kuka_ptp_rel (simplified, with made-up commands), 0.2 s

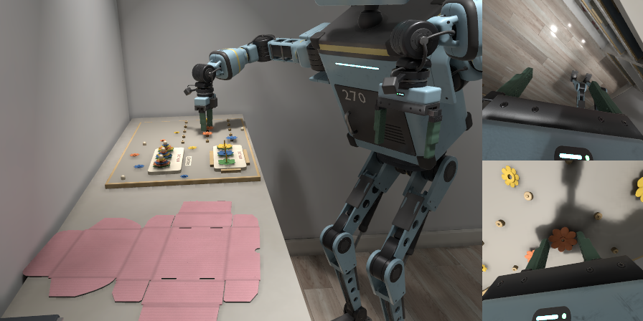R joints 99 94 -84 102 -91 77 -120, 373 -574 39, 0 0 -100, -79 -62 0, 54. L joints 1 121 29 109 115 -79 32, 450 394 214, 0 0 -100, 0 -100 0, 110. Torso joints 387. Base. Camera 1199 937 491, -51 -79 -33, -83 55 -2

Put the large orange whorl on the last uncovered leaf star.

R: PTP_REL {A1 -0.02, A2 0.03, A3 0.01, A4 0.06, A5 0.14, A6 0.09, A7 0.00}
R: GRIP(45.9)
